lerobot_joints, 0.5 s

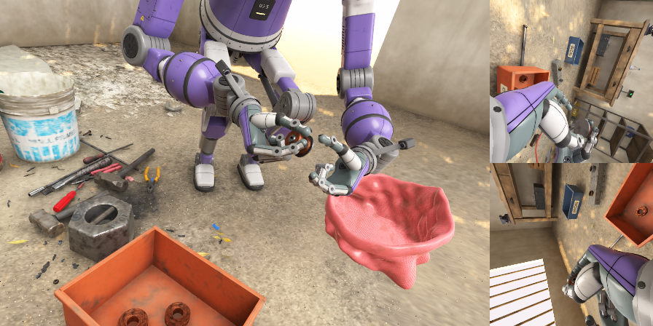R joints 32 22 -33 116 -63 -24 -150, 541 -47 473, 69 64 34, 66 -38 -64, 0, tips 18 35 123, 17 54 122, 6 46 61, -10 44 55. L joints 47 19 -21 84 120 -49 37, 530 6 431, 0 -87 50, -67 37 64, 37, tips 15 -11 124, 15 -83 126, 6 -43 75, -10 -40 66. Torso joints 19. Camera 881 -257 652, -80 29 -52, 24 96 16
{"right_j1.pos": 31.9, "right_j2.pos": 22.5, "right_j3.pos": -33.4, "right_j4.pos": 116.1, "right_j5.pos": -63.3, "right_j6.pos": -23.5, "right_j7.pos": -150.3, "right_grip.pos": 0, "right_thumb_x.pos": 18.3, "right_thumb_y.pos": 35.1, "right_thumb_z.pos": 122.6, "right_index_x.pos": 16.7, "right_index_y.pos": 54.3, "right_index_z.pos": 122.3, "right_middle_x.pos": 6.3, "right_middle_y.pos": 46.1, "right_middle_z.pos": 60.6, "right_ring_x.pos": -9.9, "right_ring_y.pos": 43.7, "right_ring_z.pos": 55.4, "left_j1.pos": 47.0, "left_j2.pos": 19.2, "left_j3.pos": -21.0, "left_j4.pos": 84.4, "left_j5.pos": 120.1, "left_j6.pos": -49.5, "left_j7.pos": 36.9, "left_grip.pos": 39, "left_thumb_x.pos": 15.5, "left_thumb_y.pos": -11.1, "left_thumb_z.pos": 124.2, "left_index_x.pos": 15.4, "left_index_y.pos": -82.8, "left_index_z.pos": 125.6, "left_middle_x.pos": 6.1, "left_middle_y.pos": -43.4, "left_middle_z.pos": 74.6, "left_ring_x.pos": -10.0, "left_ring_y.pos": -40.1, "left_ring_z.pos": 66.2, "t1.pos": 18.6}

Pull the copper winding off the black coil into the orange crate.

{"right_j1.pos": 31.9, "right_j2.pos": 22.5, "right_j3.pos": -33.5, "right_j4.pos": 116.1, "right_j5.pos": -63.2, "right_j6.pos": -23.6, "right_j7.pos": -150.3, "right_grip.pos": 0, "right_thumb_x.pos": 16.1, "right_thumb_y.pos": 64.3, "right_thumb_z.pos": 108.6, "right_index_x.pos": 21.0, "right_index_y.pos": 34.0, "right_index_z.pos": 111.7, "right_middle_x.pos": 6.3, "right_middle_y.pos": 45.0, "right_middle_z.pos": 63.5, "right_ring_x.pos": -9.9, "right_ring_y.pos": 42.9, "right_ring_z.pos": 55.8, "left_j1.pos": 45.8, "left_j2.pos": 17.6, "left_j3.pos": -24.0, "left_j4.pos": 90.4, "left_j5.pos": 116.1, "left_j6.pos": -42.0, "left_j7.pos": 42.3, "left_grip.pos": 32, "left_thumb_x.pos": 15.5, "left_thumb_y.pos": -15.4, "left_thumb_z.pos": 124.3, "left_index_x.pos": 15.4, "left_index_y.pos": -79.0, "left_index_z.pos": 125.6, "left_middle_x.pos": 6.1, "left_middle_y.pos": -43.4, "left_middle_z.pos": 73.6, "left_ring_x.pos": -9.9, "left_ring_y.pos": -40.1, "left_ring_z.pos": 65.8, "t1.pos": 18.6}
